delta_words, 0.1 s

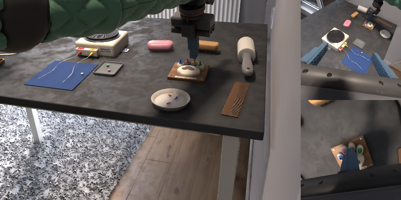R 112 392 924, 8 98 15, 89 0 -45, 0. L -374 174 973, 81 56 17, 15 8 -99, 110. Camera 444, -2 51 86, 100 4 0

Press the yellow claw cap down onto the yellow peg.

R left 1 down 3 tipaway 0 L right 0 tipaway 0
